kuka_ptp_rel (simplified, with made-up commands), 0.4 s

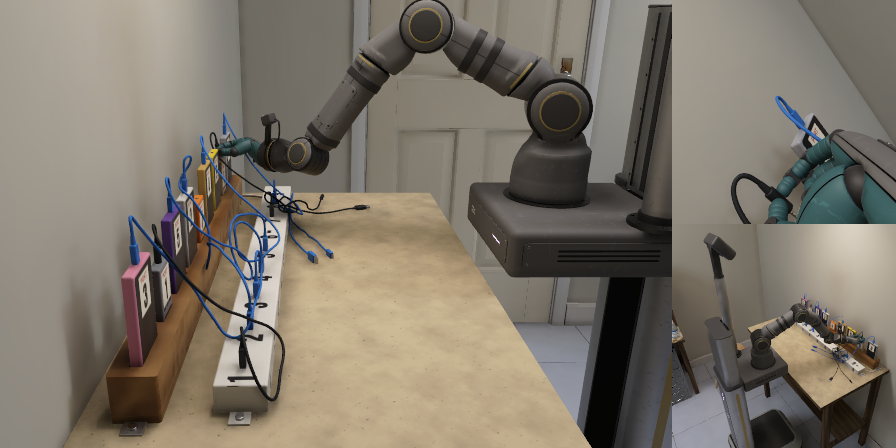R joints 15 54 5 92 31 -55 66, 676 -186 968, 99 1 -11, 1 -100 -2, 0, tips 14 30 90, 15 46 92, 6 38 52. Torso joints 564. Base. Camera 473 1068 1243, -3 -94 -33, -100 3 1

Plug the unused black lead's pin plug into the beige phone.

PTP_REL {A1 -0.06, A2 0.81, A3 -0.02, A4 -0.44, A5 -0.15, A6 -0.31, A7 0.21}
GRIP(0.5)
